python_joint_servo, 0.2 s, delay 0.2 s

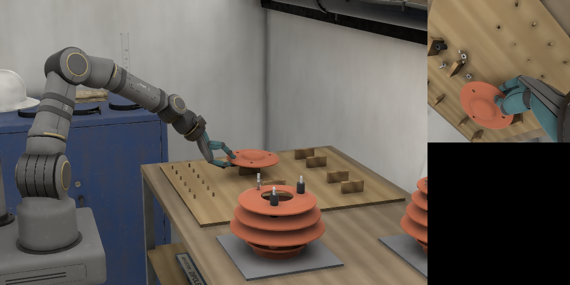R joints -68 30 -43 101 -16 20 -130, 572 203 82, 99 -3 -16, -16 -1 -99, 0, tips 17 49 97, 21 58 107, 6 58 107. Torso joints 472. Base. Camera 40 -1457 628, 26 92 -28, 96 -28 -1
arm.servo_j([-1.183, 0.528, -0.749, 1.770, -0.278, 0.348, -2.265])
arm.gripper.move(0.000)
arm.move_thumb(0.017, 0.049, 0.097)
arm.move_index(0.021, 0.058, 0.107)
arm.move_middle(0.006, 0.058, 0.107)
torso.move(0.472)
base.move(0.000, 0.000, 0.000)

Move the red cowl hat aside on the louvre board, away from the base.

arm.servo_j([-1.224, 0.631, -0.703, 1.641, -0.273, 0.407, -2.190])
arm.move_thumb(0.019, 0.061, 0.088)
arm.move_index(0.020, 0.051, 0.105)
arm.move_middle(0.005, 0.052, 0.105)
